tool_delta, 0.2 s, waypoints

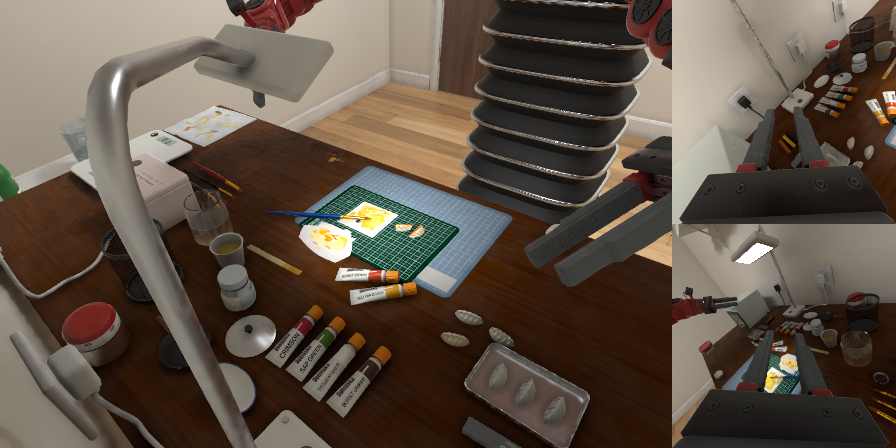R -125 241 637, 13 21 -97, -86 50 -1, 30. L 150 234 231, -87 37 -31, -16 39 91, 28. Camera 448, -5 63 78, 100 8 0

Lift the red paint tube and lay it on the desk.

R475465525515464512500 L496593544476471503500
